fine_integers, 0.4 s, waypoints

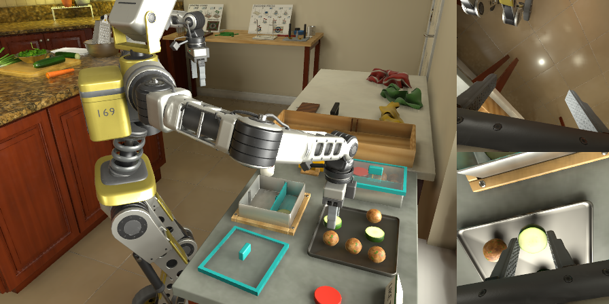R 443 -391 36, 0 0 -100, 67 74 0, 44. L 274 296 250, 0 0 -100, 0 100 0, 110. Base. Camera -46 -1061 637, 27 85 -45, 95 -32 -4
44290,-39133,3593,11351,29281,-26,4438,27417,29567,24964,0,-31412,-5,11000,0,0,0

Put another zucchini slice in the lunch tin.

43300,-36485,9400,11364,29276,-22,4301,27376,29590,24975,0,-31418,-1,11000,-27,-8,0
